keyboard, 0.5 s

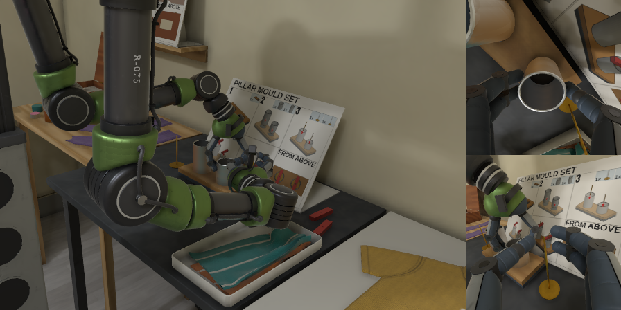R 69 441 1030, 14 0 99, 99 0 -14, 20, tips 0 -19 145, 12 18 147, -12 18 146. L 7 516 1160, 0 100 0, 100 0 -1, 49, tips 0 33 145, 12 -33 147, -12 -33 146. Base. Camera 1394, 2 39 92, 100 -5 0

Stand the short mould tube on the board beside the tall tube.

L> f8 x15
